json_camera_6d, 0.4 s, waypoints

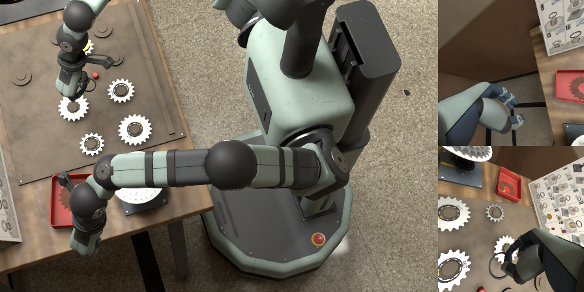R -336 -139 1681, 20 9 98, -57 82 4, 0, tips 14 33 91, 16 43 92, 5 37 54, -8 36 48. L -264 185 1438, 20 3 98, 49 -87 -7, 20, tips 13 -23 104, 20 -55 105, 5 -56 105, -8 -34 55. Base. Camera 2453, 1 -37 -93
{"right": {"position": [-0.336, -0.139, 1.681], "rotation": [0.797, 0.564, -0.215, -0.570, 0.821, 0.037], "gripper": 0.000, "thumb": [0.014, 0.033, 0.091], "index": [0.016, 0.043, 0.092], "middle": [0.005, 0.037, 0.054], "ring": [-0.008, 0.036, 0.048]}, "left": {"position": [-0.264, 0.185, 1.438], "rotation": [-0.847, -0.496, 0.193, 0.491, -0.868, -0.074], "gripper": 0.020, "thumb": [0.013, -0.023, 0.104], "index": [0.020, -0.055, 0.105], "middle": [0.005, -0.056, 0.105], "ring": [-0.008, -0.034, 0.055]}, "base": [0.000, 0.000, 0.000]}

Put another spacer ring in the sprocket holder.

{"right": {"position": [-0.364, -0.114, 1.700], "rotation": [0.797, 0.564, -0.217, -0.565, 0.823, 0.061], "gripper": 0.000, "thumb": [0.015, 0.036, 0.089], "index": [0.017, 0.038, 0.089], "middle": [0.005, 0.038, 0.054], "ring": [-0.008, 0.036, 0.048]}, "left": {"position": [-0.265, 0.185, 1.438], "rotation": [-0.847, -0.495, 0.193, 0.491, -0.868, -0.074], "gripper": 0.020, "thumb": [0.013, -0.023, 0.104], "index": [0.020, -0.055, 0.105], "middle": [0.005, -0.056, 0.105], "ring": [-0.008, -0.034, 0.055]}, "base": [0.000, 0.000, 0.000]}
